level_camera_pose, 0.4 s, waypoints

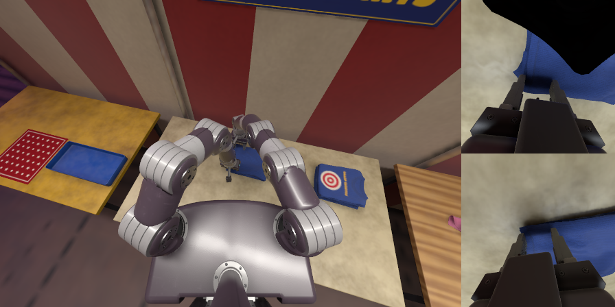R 55 879 551, 5 100 -1, 96 -5 -27, 50. L 10 878 410, 11 97 21, 96 -5 -26, 50. Base. Head 0 60. Camera 912, 0 87 50, 100 0 0
R514720388505600499596495473050 L503720352511597521596495474050 B500500500 E500500

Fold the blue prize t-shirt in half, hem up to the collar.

R514722388 L503721352
